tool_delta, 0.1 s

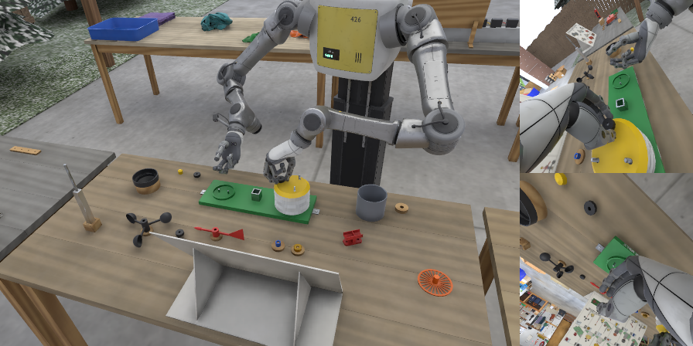R -195 718 1050, -30 -16 -94, -3 99 -16, 19, tips 16 33 134, 26 68 136, 6 69 135, -11 43 71. L 17 725 956, 1 100 -1, 100 -1 5, 18, tips 16 -33 134, 25 -67 135, 6 -67 135, -12 -47 60. Base. Camera 847, -4 59 81, 100 7 0

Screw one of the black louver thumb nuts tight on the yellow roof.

R500500500t500500500i500500500m500500499r500500499 L500499499501501556485t501485495i499505499m500507497r500501500 B500500500
